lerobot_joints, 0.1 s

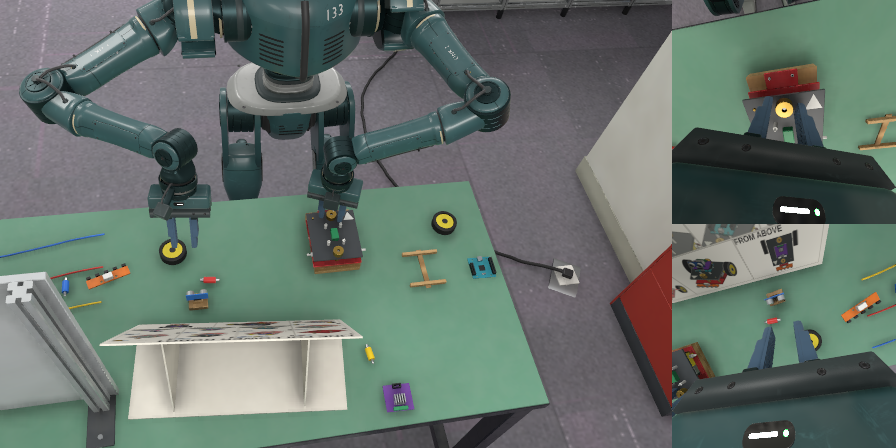R joints 61 63 -62 122 -117 89 60, 444 -272 156, 31 -4 -95, -10 -99 1, 28. L joints 90 22 -112 112 -98 70 -111, 354 47 68, -1 0 -100, 38 93 0, 32. Torso joints 452. Base. Camera 1108 -184 1194, -53 17 -83, 17 98 9
{"right_j1.pos": 60.5, "right_j2.pos": 62.9, "right_j3.pos": -62.4, "right_j4.pos": 121.7, "right_j5.pos": -116.9, "right_j6.pos": 88.7, "right_j7.pos": 59.9, "right_grip.pos": 25, "left_j1.pos": 90.3, "left_j2.pos": 22.1, "left_j3.pos": -111.7, "left_j4.pos": 112.3, "left_j5.pos": -97.7, "left_j6.pos": 70.2, "left_j7.pos": -110.6, "left_grip.pos": 29, "t1.pos": 452.2, "forward.pos": 0.0, "left.pos": 0.0, "turn_left.pos": 0.0}

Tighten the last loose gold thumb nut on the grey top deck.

{"right_j1.pos": 60.5, "right_j2.pos": 62.9, "right_j3.pos": -62.4, "right_j4.pos": 121.7, "right_j5.pos": -116.9, "right_j6.pos": 88.6, "right_j7.pos": 59.9, "right_grip.pos": 25, "left_j1.pos": 90.4, "left_j2.pos": 22.0, "left_j3.pos": -111.7, "left_j4.pos": 112.3, "left_j5.pos": -97.7, "left_j6.pos": 70.2, "left_j7.pos": -110.7, "left_grip.pos": 33, "t1.pos": 452.2, "forward.pos": -0.1, "left.pos": 0.1, "turn_left.pos": 0.0}
